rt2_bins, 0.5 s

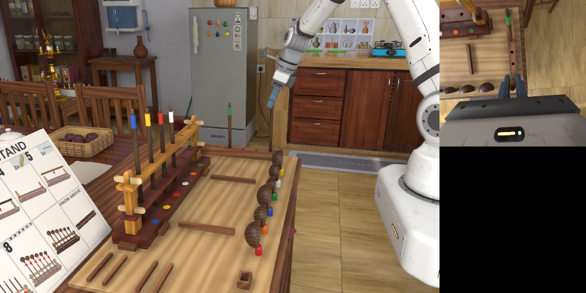R 450 -456 217, 33 -3 -94, -9 -100 0, 11. Base. Camera 393 785 542, 17 -92 -36, -98 -18 -1

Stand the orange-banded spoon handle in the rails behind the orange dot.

0 183 171 174 129 127 128 255 128 128 128
